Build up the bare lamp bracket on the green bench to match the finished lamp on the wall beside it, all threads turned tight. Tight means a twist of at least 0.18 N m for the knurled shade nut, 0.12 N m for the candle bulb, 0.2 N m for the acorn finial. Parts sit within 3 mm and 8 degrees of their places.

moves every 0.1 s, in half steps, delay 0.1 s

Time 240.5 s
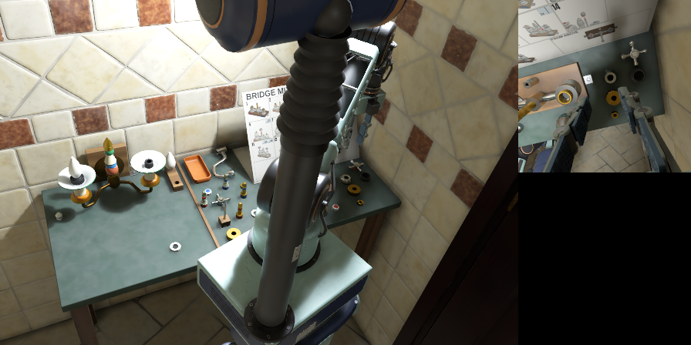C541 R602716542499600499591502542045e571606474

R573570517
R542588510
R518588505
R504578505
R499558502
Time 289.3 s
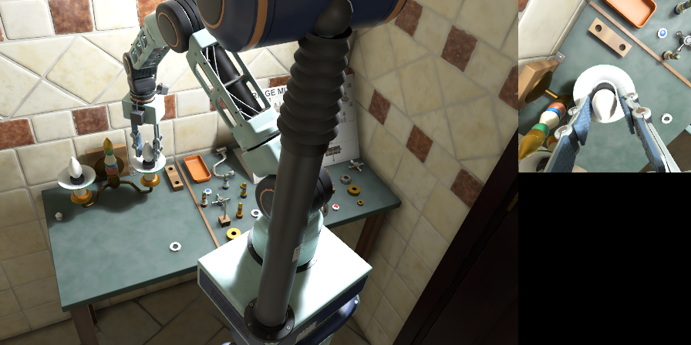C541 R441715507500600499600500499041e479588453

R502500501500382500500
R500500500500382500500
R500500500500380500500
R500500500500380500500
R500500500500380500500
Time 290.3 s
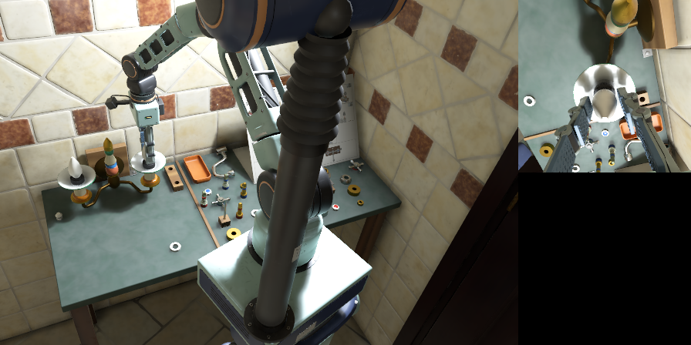C541 R441715507500600500441500581041e496589466

R500498500500382500500
R501500498500382500500
R500502500500382500500
R500500500500386500500
R500500500500400500500
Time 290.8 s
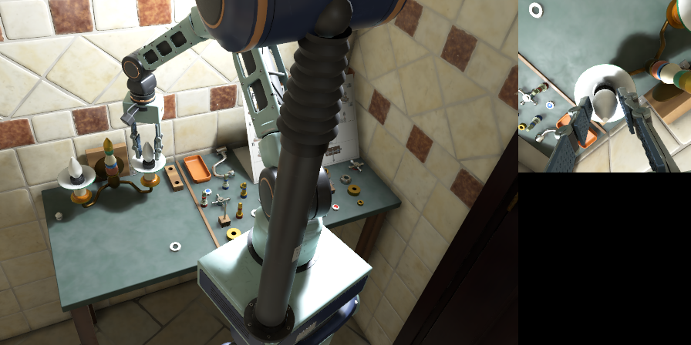C541 R441715507500600500401500484041e504593473

R500500500500424500487
R498500499500456500500
hold
R500500500500520500500
R500500500500554500500
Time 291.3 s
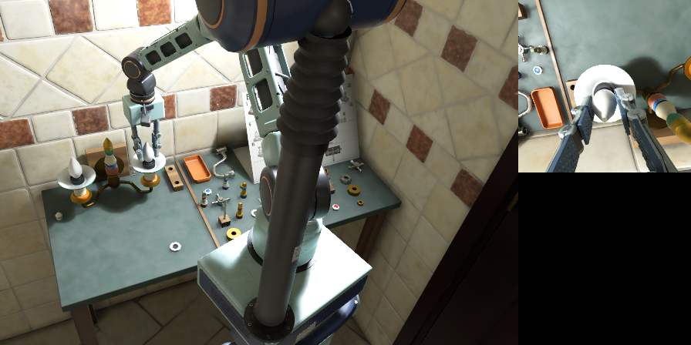C541 R441715507500600500411500455033e506595474

R500500500500584500500
R500500500500600500500
R500500500500608500500
R500500500500610500500
R500500500500608500500
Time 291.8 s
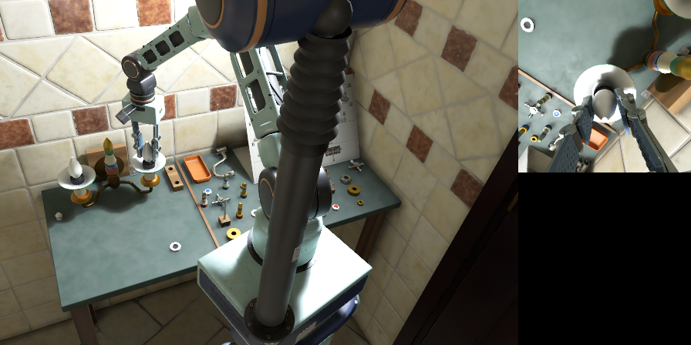C541 R441715507500600499409501542033e499591469

R500500500500608500500
R500500500500610500500
R500500500500610500500
R500500500500608500500
R500500500501610498500
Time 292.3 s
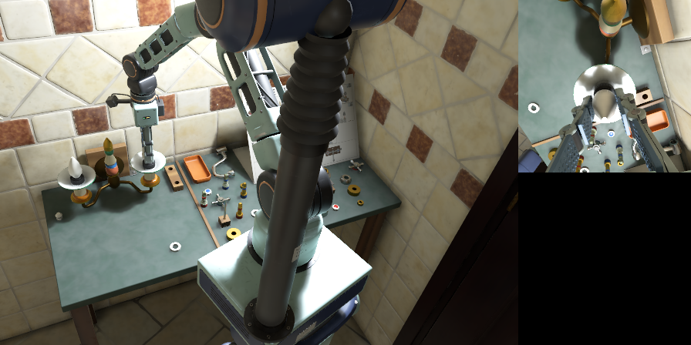C541 R441715507500600499488501599033e492588463

R500500500499610497500
R500500500498608499500
R500502500500608500500
R500502500500608500500
R500502500500608500500
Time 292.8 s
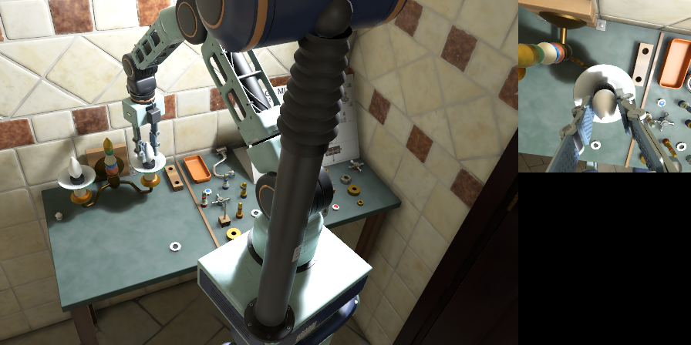C541 R441715508500600499579500562033e484588457

R500502500500610500500
R500502500500610500500
R500502500500608500500
R500502500500608500500
R500502500500608500500
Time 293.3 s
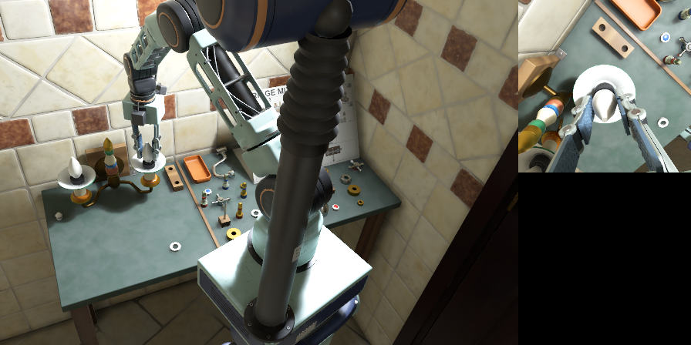C541 R441715508500600499594500465033e477589450

R500502500500608500500
R500502500500608500500
R500502500501608498500
R500502500501608498500
R500502500500600500500
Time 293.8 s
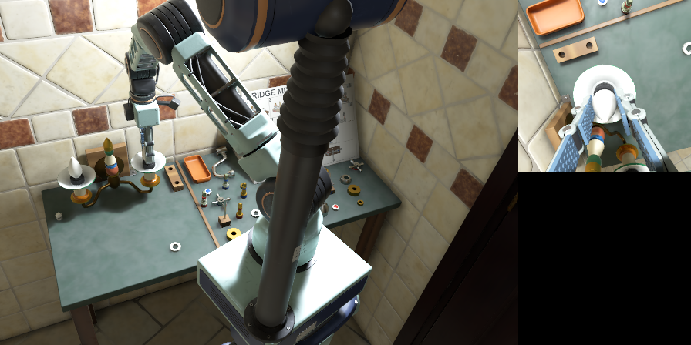C541 R441715508500600500520500402033e469591444

R500502500500588500500
R500502500500574500500
R500502500498564499500
R500502500498554499500
R500500500500544500500
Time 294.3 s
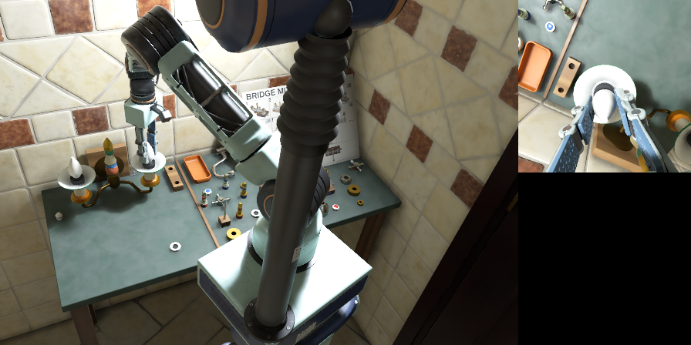C541 R441715508500600500455500411033e464594440

R500500500500526500500
hold
hold
R500500500500502500510
hold
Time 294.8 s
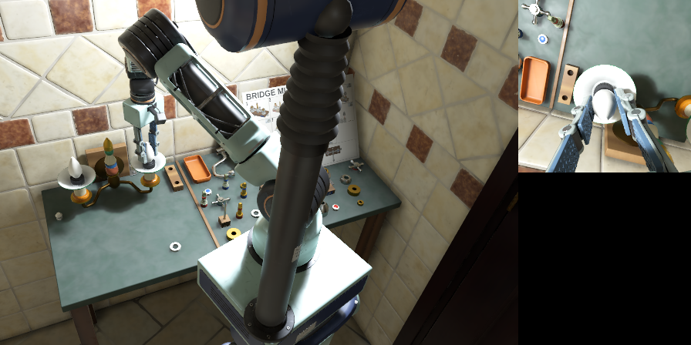C541 R441715508500600500445500416033e464595440

hold
hold
R500498500
R500482500
R501462498
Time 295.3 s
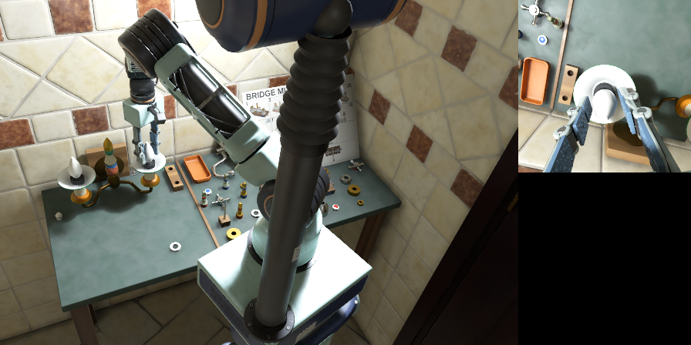C541 R441714508500600500445500417043e464594439

R503436495
R508418486500496500500
R523420465500476500500
R536440437498454499540
R551464414499434497540
